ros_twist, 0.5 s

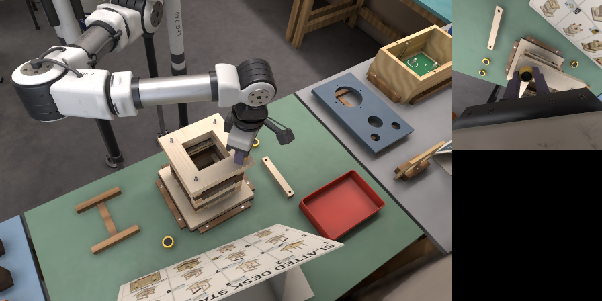R 664 47 208, 0 -1 -100, 59 -80 0, 27. Base. Camera 980 -242 841, -45 34 -83, 53 84 6

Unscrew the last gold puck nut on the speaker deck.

twist: {linear: {x: 0.000, y: 0.000, z: 0.000}, angular: {x: -0.01, y: 0.00, z: 2.08}}
gripper: {position: 0.000}
cmd_vel: {linear: {x: 0.000, y: 0.000}, angular: {z: 0.000}}
